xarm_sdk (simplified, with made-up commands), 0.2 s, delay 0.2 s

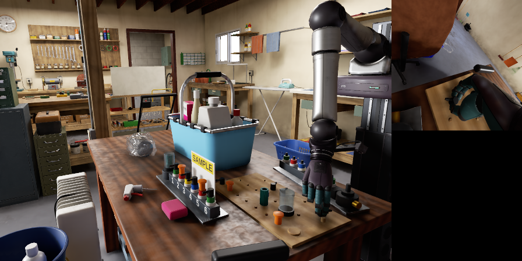R 531 193 32, 0 0 -100, 82 58 0, 14, tips 15 32 125, 24 62 125, 6 61 125, -10 40 66, -22 39 60. Base. Camera 1165 652 435, -44 -87 -22, -89 45 -3
arm.set_servo_cartesian([530.7, 192.8, 31.5, -179.9, 0.1, 125.2])
arm.set_gripper_position(126)
arm.move_thumb(15.2, 32.3, 124.5)
arm.move_index(23.5, 61.6, 125.5)
arm.move_middle(6.0, 61.4, 125.1)
arm.move_ring(-9.9, 40.3, 66.2)
arm.move_little(-21.6, 39.0, 59.5)
base.move(0.0, 0.0, 0.0)

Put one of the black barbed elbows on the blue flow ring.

arm.set_servo_cartesian([530.9, 192.8, 34.0, -179.9, 0.1, 125.2])
arm.set_gripper_position(0)
arm.move_thumb(16.2, 43.1, 120.9)
arm.move_index(22.8, 57.6, 123.8)
arm.move_middle(6.3, 56.9, 123.5)
arm.move_ring(-9.9, 40.3, 63.2)
arm.move_little(-20.6, 39.0, 56.5)
base.move(-0.1, 0.0, 0.0)
